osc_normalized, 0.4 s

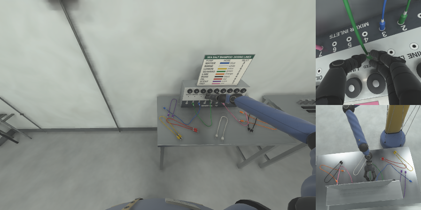R 1003 -566 1036, 79 -3 -61, 24 94 26, 7, tips 0 -17 177, 15 13 178, -15 12 178. Base. Camera 137 -11 1748, 73 -1 -68, -1 -100 -1

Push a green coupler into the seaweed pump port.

[0.051, 0.000, -0.006, 0.000, 0.000, 0.000, 1.00, 0.000, 0.000, 0.000, 0.000, 0.000, 0.000, 0.000, 0.000, 0.000, 0.000, 0.000, 0.000]
